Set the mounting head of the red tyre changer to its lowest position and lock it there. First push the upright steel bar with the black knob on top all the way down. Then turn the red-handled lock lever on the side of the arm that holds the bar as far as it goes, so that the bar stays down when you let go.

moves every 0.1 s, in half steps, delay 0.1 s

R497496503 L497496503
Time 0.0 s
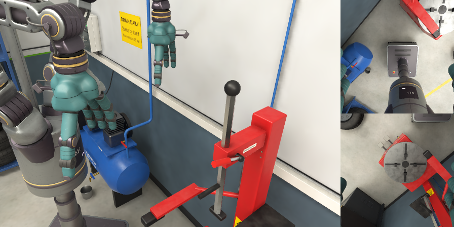C530 R436616412500600500515500599201t500381732i537616735m500616735r463616735e333524456 L489614552499600500486500401201t500620732i537383734m500383734r463383734e394528611

R504492507497498499500
R514484512492494496500
R532472522487486491500 L497498505
R547462530481480487500
R557454537478476484500
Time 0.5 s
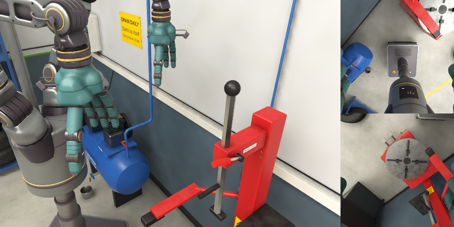C530 R440613414504600494509505599201t500381732i537616735m500616735r463616735e333524457 L489614552499600500486500401201t500620732i537383734m500383734r463383734e394528611

R562452537476476482500
R564452539476474482500
R564452537476474482500
R564452537475472480500
R563452535477472480500
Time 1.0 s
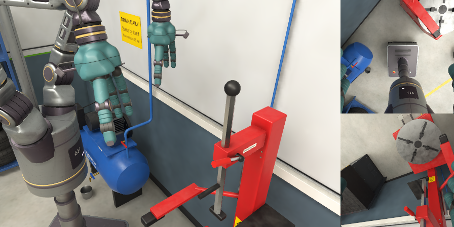C530 R457602422520595476489526596201t500381732i537616735m500616735r463616735e330523460 L489614552499600500486500401201t500620732i537383734m500383734r463383734e394528611

R563454535477472480500
R563452535477474480500
R564454537475474480500
R564454537475472480500
R563454535475472480500
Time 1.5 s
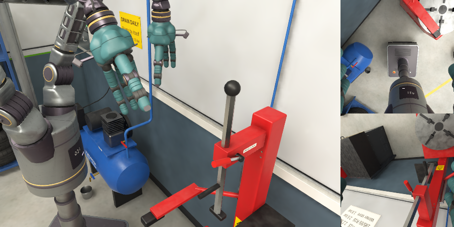C530 R475590429540584464473548583201t500381732i537616735m500616735r463616735e328522462 L489614552499600500486500401201t500620732i537383734m500383734r463383734e394528611

R563454533477472480500
R563456533478472482500
R562456531478472482500
R563456533477472480500
R564456531475472480500
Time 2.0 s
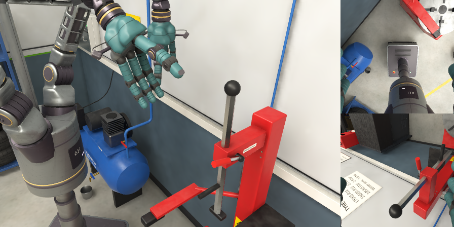C530 R493579437560569460464568564201t500381732i537616735m500616735r463616735e329522463 L489614552499600500486500401201t500620732i537383734m500383734r463383734e394528611

R562456531475472480500
R564456531477472480500
R564456531477472480500
R563456529477472480500
R563456529475472480500
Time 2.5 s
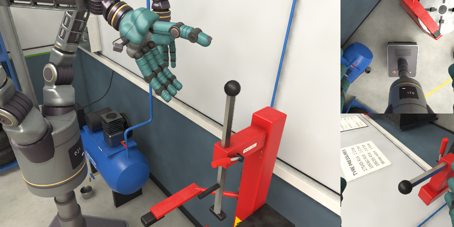C530 R510568444578551464463585539201t500381732i537616735m500616735r463616735e331522463 L489614552499600500486500401201t500620732i537383734m500383734r463383734e394528611

R563456529475472480500
R561458527477474480500
R558458524477474480500
R548466521480478483500
R536474516486482488500
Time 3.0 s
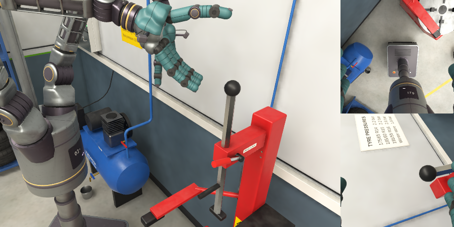C530 R527557451591531474471595512201t500381732i537616735m500616735r463616735e336523462 L489614552499600500486500401201t500620732i537383734m500383734r463383734e394528611

R519482509493488492500
hold
hold
R496496499499500498500
hold
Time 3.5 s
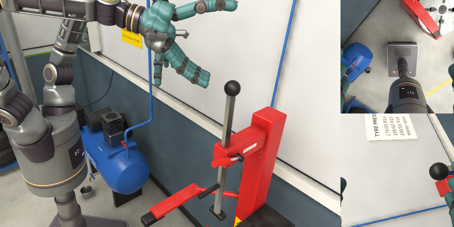C530 R532554453594526480474597506201t500381732i537616735m500616735r463616735e339523461 L489614552499600500486500401201t500620732i537383734m500383734r463383734e394528611

hold
hold
hold
hold
hold
Re511498507
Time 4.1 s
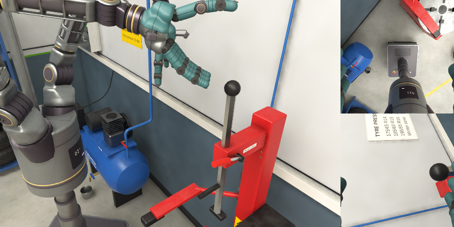C530 R532554453594526479475597505201t500381732i537616735m500616735r463616735e339523461 L489614552499600500486500401201t500620732i537383734m500383734r463383734e394528611

R497496503
hold
hold
Re509498508
hold
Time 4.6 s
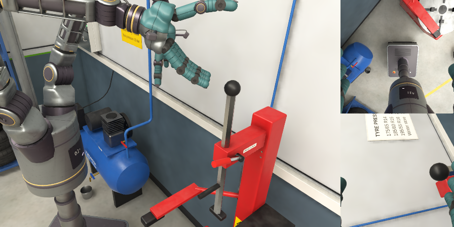C530 R532554453594526479475597506201t500381732i537616735m500616735r463616735e339523462 L489614552499600500486500401201t500620732i537383734m500383734r463383734e394528611

R495494506
hold
Re510498512
hold
R497494505
